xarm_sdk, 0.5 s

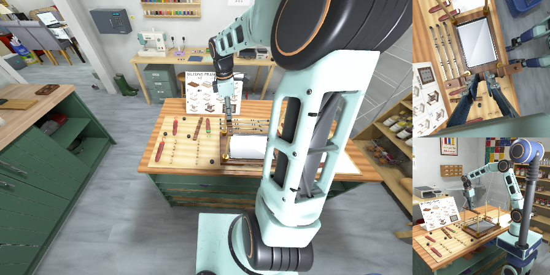R 508 47 293, 0 -21 -98, -100 1 0, 21. Base. Camera -3 137 717, 65 2 -76, 3 -100 0
arm.set_servo_cartesian([507.7, 46.6, 293.3, 179.9, -12.1, -90.3])
arm.set_gripper_position(128)
base.move(0.0, 0.0, 0.0)

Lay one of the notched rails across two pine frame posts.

arm.set_servo_cartesian([508.2, 46.6, 293.3, 179.9, -12.1, -90.3])
arm.set_gripper_position(196)
base.move(0.0, -0.2, 0.0)
